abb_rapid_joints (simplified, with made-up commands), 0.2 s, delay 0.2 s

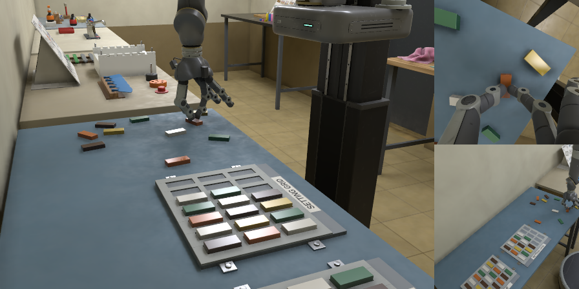R joints 25 44 -2 133 12 4 127, 374 -165 33, -2 -1 -100, -98 -21 2, 1, tips 0 -13 176, 30 121 160, 0 11 179, -30 123 159. Torso joints 916. Base. Camera 900 965 419, -44 -82 -37, -88 47 0
MoveAbsJ [25.0,44.4,-2.2,132.6,11.6,4.4,127.3], v10, fine, tool0;
g_MoveTo 0.8;
Set_thumb [0.0,-12.7,176.1];
Set_index [30.3,121.4,160.0];
Set_middle [0.0,11.5,178.8];
Set_ring [-30.3,122.9,158.5];
Set_torso [916.0];
Set_base [0.0,0.0,0.0];

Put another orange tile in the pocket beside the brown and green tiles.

MoveAbsJ [22.9,42.2,-2.9,133.5,11.0,6.7,126.6], v80, fine, tool0;
g_MoveTo 0.0;
Set_thumb [0.0,-5.5,172.7];
Set_index [30.3,109.4,168.9];
Set_middle [0.0,-1.1,172.7];
Set_ring [-30.3,110.5,168.4];
Set_base [0.1,0.0,0.0];
